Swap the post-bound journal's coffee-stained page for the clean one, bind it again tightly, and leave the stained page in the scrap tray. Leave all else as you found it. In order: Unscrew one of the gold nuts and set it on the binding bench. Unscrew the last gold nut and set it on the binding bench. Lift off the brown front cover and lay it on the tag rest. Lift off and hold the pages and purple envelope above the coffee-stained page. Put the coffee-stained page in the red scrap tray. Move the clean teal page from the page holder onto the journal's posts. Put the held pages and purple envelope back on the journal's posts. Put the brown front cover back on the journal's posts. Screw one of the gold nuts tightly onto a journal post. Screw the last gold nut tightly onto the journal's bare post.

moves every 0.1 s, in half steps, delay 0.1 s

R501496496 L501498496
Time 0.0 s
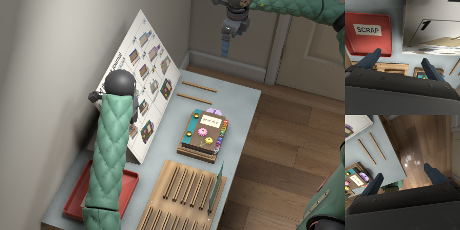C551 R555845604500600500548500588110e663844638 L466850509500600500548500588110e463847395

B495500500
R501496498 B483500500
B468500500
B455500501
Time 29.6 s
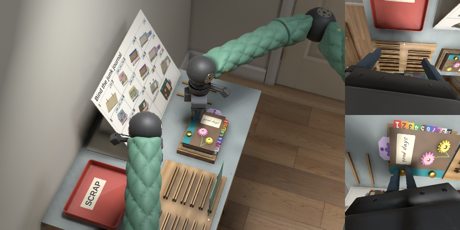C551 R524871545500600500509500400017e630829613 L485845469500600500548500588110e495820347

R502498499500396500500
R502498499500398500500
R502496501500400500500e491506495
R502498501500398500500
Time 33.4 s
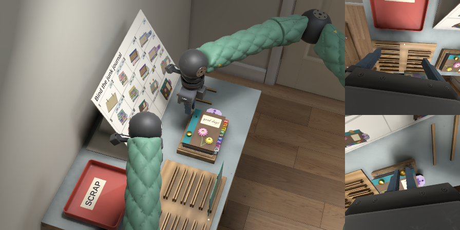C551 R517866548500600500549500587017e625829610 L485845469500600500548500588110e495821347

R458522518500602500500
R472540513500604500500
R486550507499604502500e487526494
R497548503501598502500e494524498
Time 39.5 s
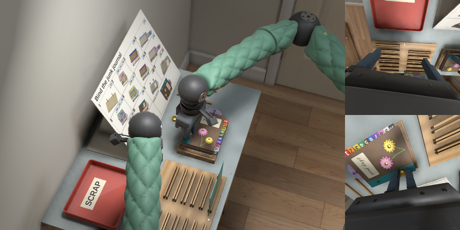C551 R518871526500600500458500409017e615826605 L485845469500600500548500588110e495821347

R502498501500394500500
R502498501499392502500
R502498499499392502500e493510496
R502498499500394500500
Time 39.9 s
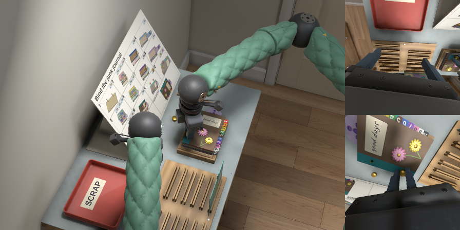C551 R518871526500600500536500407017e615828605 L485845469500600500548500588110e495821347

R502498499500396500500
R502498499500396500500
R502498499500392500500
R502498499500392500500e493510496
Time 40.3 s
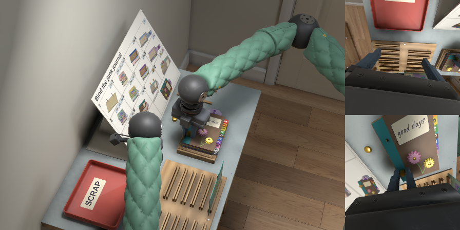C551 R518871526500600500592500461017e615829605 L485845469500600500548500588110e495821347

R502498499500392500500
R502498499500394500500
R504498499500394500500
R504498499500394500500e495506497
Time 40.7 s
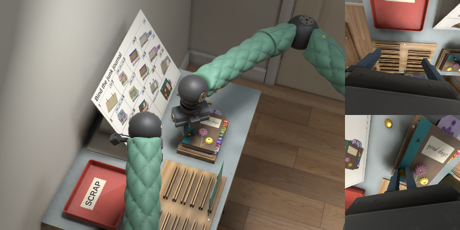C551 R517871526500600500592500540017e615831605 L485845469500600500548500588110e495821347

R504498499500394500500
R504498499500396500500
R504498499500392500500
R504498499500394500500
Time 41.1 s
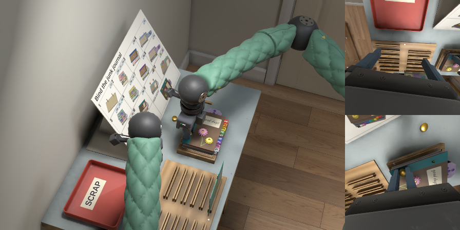C551 R517871526499600500524500597017e615832605 L485845469500600500548500588110e495822347

R504498501500394500500e493508496
R504498501500402500500
R504498501500440500500
hold
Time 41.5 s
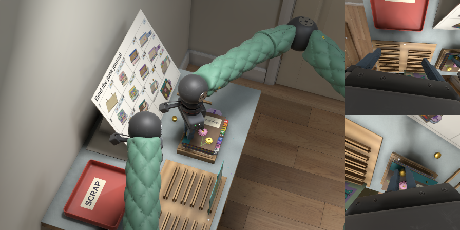C551 R517871526499600500458500591017e615832605 L485845469500600500548500588110e495821347

R504498501500496500500
hold
hold
R504498501502502501515
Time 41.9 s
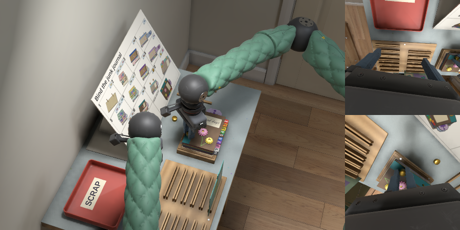C551 R517871526499600500449500586017e615833605 L485845469500600500548500588110e495821347

R504498501502502501509
hold
hold
R502496499500508500500
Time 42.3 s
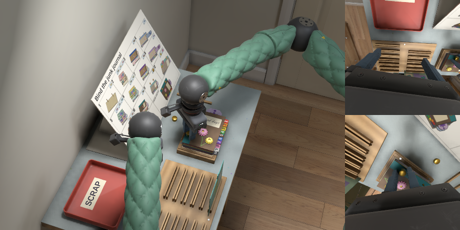C551 R518871526499600500449499586026e615832605 L485845469500600500548500588110e495821347

R502496499498546499500
R502496501498586499500
R502498501500606500500e495496497
R502498501500608500500
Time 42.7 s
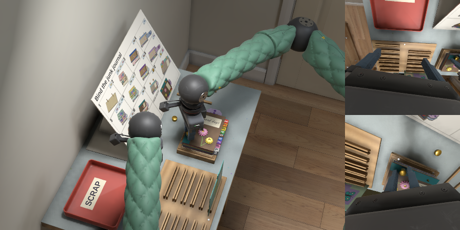C551 R518871526500600500481500598026e615833605 L485845469500600500548500588110e495821347

R502496501500610500500
R502496501500610500500
R502496501500612500500
R502496501499608502500
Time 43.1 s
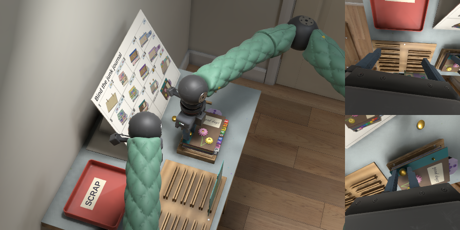C551 R518871526500600500560500580026e614831605 L485845469500600500548500588110e495821347

R502498501499606502500e495498497
R504498501500610500500
R504498501500612500500
R502498501499610502500
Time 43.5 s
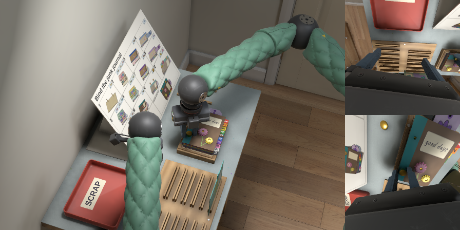C551 R518871526500600501600500499026e615830605 L485845469500600500548500588110e495821347

R502498501499608502500e495500497
R504496501498608499500
R504496501498608499500
R502496501500608500500e495496497
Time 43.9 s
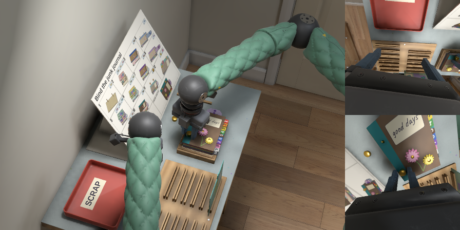C551 R518871526500600500574500433026e615829605 L485845469500600500548500588110e495821347

R502498501500610500500
R502496501499608502500
R502498501500610500500
R502498501500612500500
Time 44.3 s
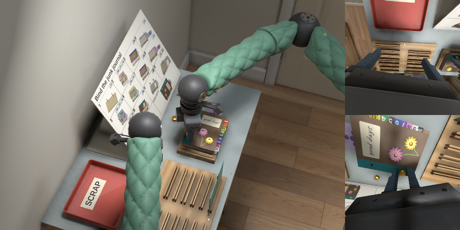C551 R517871526500600500502500400026e615827605 L485845469500600500548500588110e495821347

R502498501500608500500e495494497
R504496501500610500500
R504496501500608500500
R502498499500608500500
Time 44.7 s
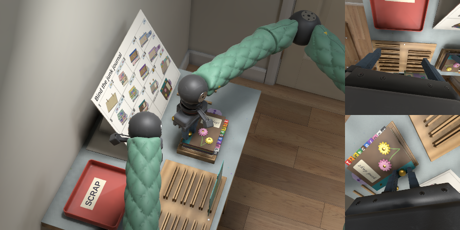C551 R518871526500600500426500432026e615825605 L485845469500600500548500588110e495821347

R502496501500610500500
R502496501500610500500e495494497
R502498501500610500500
R502498499500602500500
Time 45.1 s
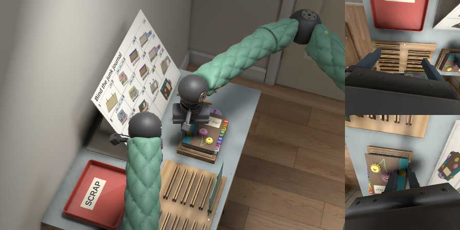C551 R517871526500600500400500508026e616824605 L485845469500600500548500588110e495821347

R504498501500562500500
R504496501500520500500
hold
R502498501500500500474
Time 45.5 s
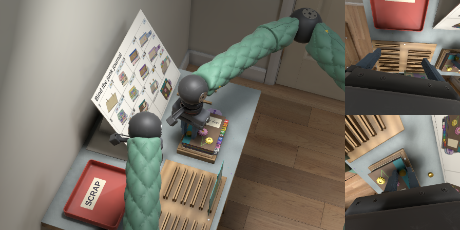C551 R518871526500600500416500554026e616823605 L485845469500600500548500588110e495821347

R502498501
hold
hold
R502496501499492502500
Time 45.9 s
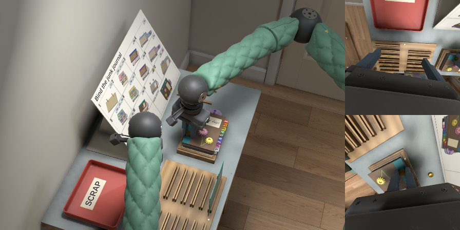C551 R518871526500600500416500554017e616823605 L485845469500600500548500588110e495821347

R502496501499454502500
R502496501500412500500
R502496501500396500500e491512495
R502496501500390500500
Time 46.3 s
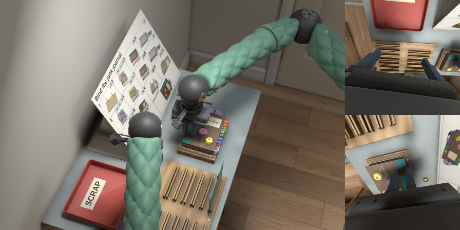C551 R517871526500600500401500512016e615824605 L485845469500600500548500588110e495821347

R502496501500390500500
R502496499500394500500
R502496499500392500500e491512495
R504496501500390500500
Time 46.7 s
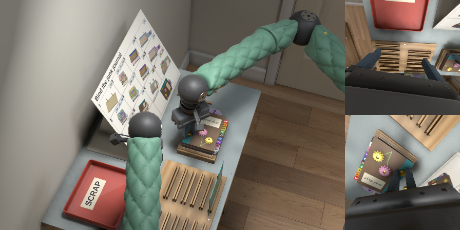C551 R517871526500600500424500435016e615826605 L485845469500600500548500588110e495821347

R504496501500390500500
R502496501500392500500e493508496
R502496501500390500500
R502496501500392500500
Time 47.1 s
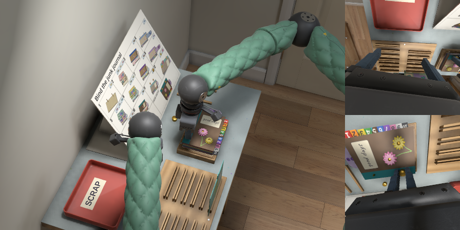C551 R518871526500600500497500400016e615827605 L485845469500600500548500588110e495821347

R502496501500392500500
R502496501499392502500
R502496501499392502500
R502496501500392500500e493508496
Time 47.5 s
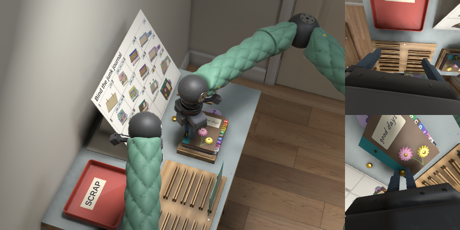C551 R517871526500600500571500430016e615829605 L485845469500600500548500588110e495821347

R502496499500390500500
R502496499500390500500
R504496499500392500500
R504496499500392500500e493510496
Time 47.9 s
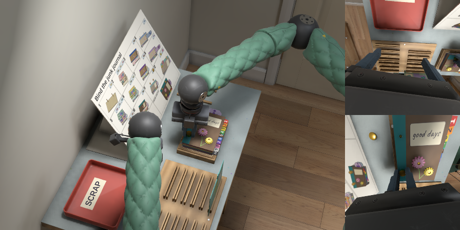C551 R517871526500600500600500496016e615830605 L485845469500600500548500588110e495821347

R502496501500388500500
R502498501500392500500
R502498501500392500500e493510496
R502496501500392500500
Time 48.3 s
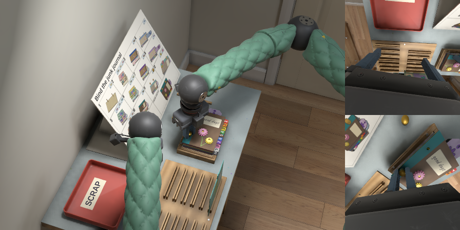C551 R517871526500600500571500571016e614831605 L485845469500600500548500588110e495821347

R504496501500394500500
R504496501500390500500
R502496501500392500500
R502496499500400500500e495504497 Le497506512
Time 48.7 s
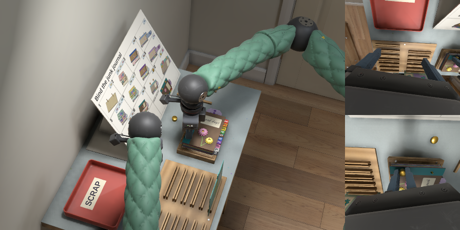C551 R517871526500600500485500599016e614833605 L485845469500600500548500588110e495821347

R502496499500438500500
R502496501500476500500
hold
hold
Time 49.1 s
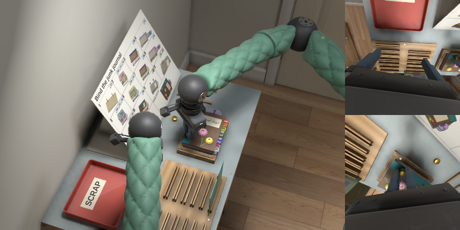C551 R517871526500600500449500586016e614832605 L485845469500600500548500588110e495821347

R504496501500500500515
R504496501500500500510
hold
hold
R502498501499508502500
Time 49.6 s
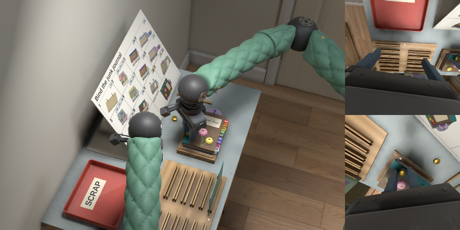C551 R518871526500600500449500586026e614832605 L485845469500600500548500588110e495821347

R502498501499546502500
R502498501500588500500
R502498499500606500500
R502498499500608500500
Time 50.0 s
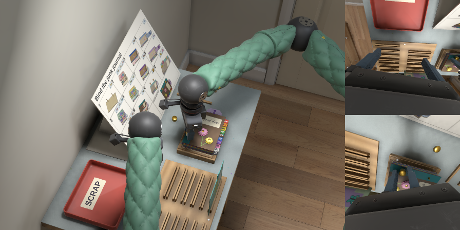C551 R517871526500600500491500600026e614832605 L485845469500600500548500588110e495821347

R502496501500610500500e498498499
R504496501500608500500
R504496501499610502500
R502498501499610502500
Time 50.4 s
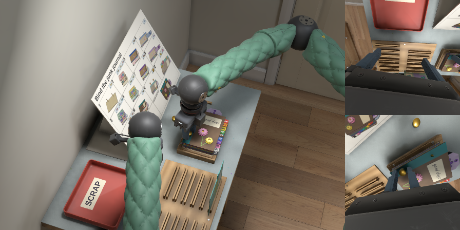C551 R518871526500600501568500573026e614831605 L485845469500600500548500588110e495821347

R502498501498608499500e495498497
R502496501498610499500
R502496501500610500500
R504498501500610500500
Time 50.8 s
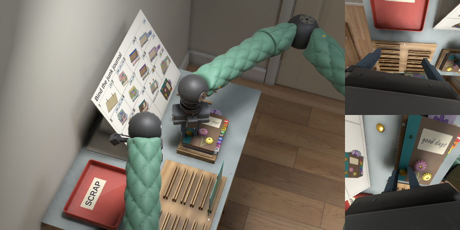C551 R517871526500600500600500500026e615830605 L485845469500600500548500588110e495821347

R504498501500608500500
R502496501499610502500e495498497
R502496501499608502500
R502496501500608500500
